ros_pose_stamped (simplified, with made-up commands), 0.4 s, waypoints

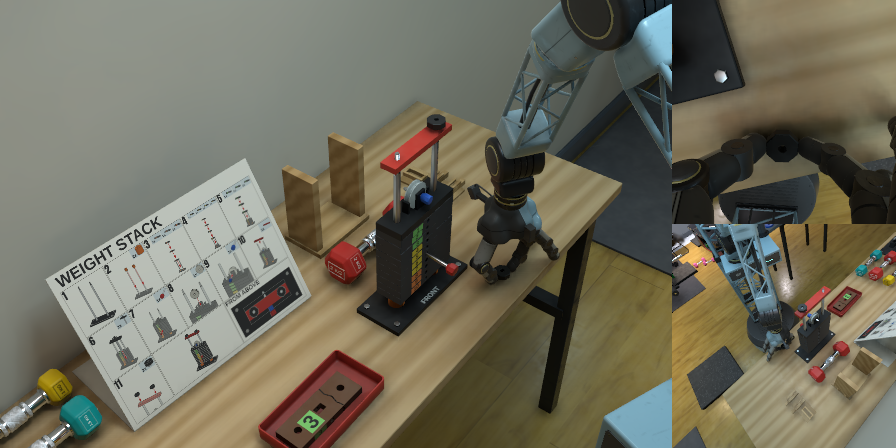R 644 1 24, 1 -3 -100, 7 -100 3, 29, tips 0 -29 175, 30 106 171, 0 23 177, -30 106 171. Camera -249 825 1186, 67 -35 -66, -49 -87 -4
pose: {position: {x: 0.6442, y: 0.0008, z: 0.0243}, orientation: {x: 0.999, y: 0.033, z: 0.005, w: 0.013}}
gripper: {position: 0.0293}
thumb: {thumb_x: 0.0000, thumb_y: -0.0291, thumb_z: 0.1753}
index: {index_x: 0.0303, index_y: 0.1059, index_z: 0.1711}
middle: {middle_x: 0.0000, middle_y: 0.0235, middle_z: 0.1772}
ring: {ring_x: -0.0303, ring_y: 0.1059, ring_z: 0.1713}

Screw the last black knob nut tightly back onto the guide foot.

pose: {position: {x: 0.6441, y: 0.0001, z: 0.0507}, orientation: {x: 0.999, y: 0.033, z: 0.006, w: 0.017}}
gripper: {position: 0.0143}
thumb: {thumb_x: 0.0000, thumb_y: -0.0218, thumb_z: 0.1736}
index: {index_x: 0.0303, index_y: 0.0982, index_z: 0.1745}
middle: {middle_x: 0.0000, middle_y: 0.0147, middle_z: 0.1745}
ring: {ring_x: -0.0303, ring_y: 0.0974, ring_z: 0.1753}
